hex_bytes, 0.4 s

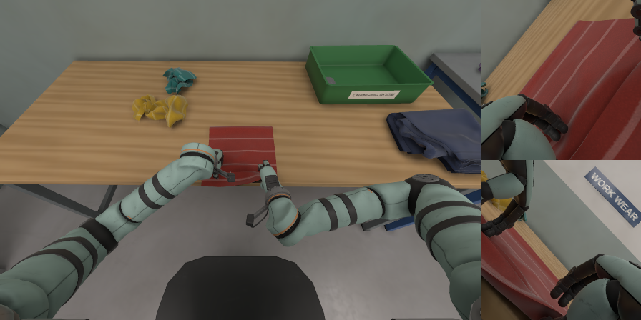R 68 505 276, -6 84 54, -10 -54 83, 23, tips 13 21 105, 18 56 105, 3 57 105. L -73 520 304, -1 100 -5, -13 -5 -99, 40, tips 13 -13 105, 17 -65 106, 3 -65 105. Base. Head 0 48. Camera 535, 0 84 55, 100 0 0

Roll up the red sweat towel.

7FF7BE803800800800E3F7FC84B8018007B38018007AD8018008008008008008007EB80080080080080080080E7F37FC800800800800800
